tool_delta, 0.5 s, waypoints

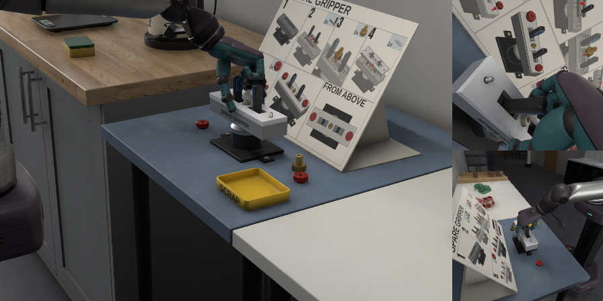R 44 482 1387, 21 91 -35, 85 0 52, 34, tips 15 12 124, 15 78 125, 6 44 72, -10 40 64, -21 39 58. Base. Camera 577, 0 39 92, 100 -1 0

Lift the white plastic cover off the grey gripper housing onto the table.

R488500472500500500485t501522497i502478496m500500494r500500495l500500496 B500500500
